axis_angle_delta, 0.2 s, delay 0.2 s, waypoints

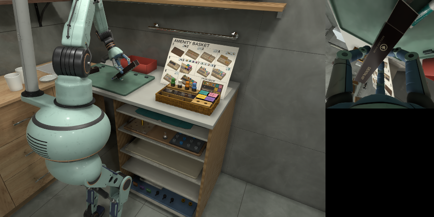R 429 96 919, -3 -61 -79, 100 -2 -2, 38, tips 0 -32 147, 19 16 144, -19 15 145. Base. Camera -613 -718 1390, 77 40 -50, 47 -88 2

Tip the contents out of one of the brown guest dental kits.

position: -5.3 -0.3 0.5; rotation: 0.90 -0.43 0.06 0.9; gripper: 2.3; thumb: 0.0 1.3 -0.5; index: -0.4 -0.6 -0.2; middle: 0.4 -0.6 -0.2
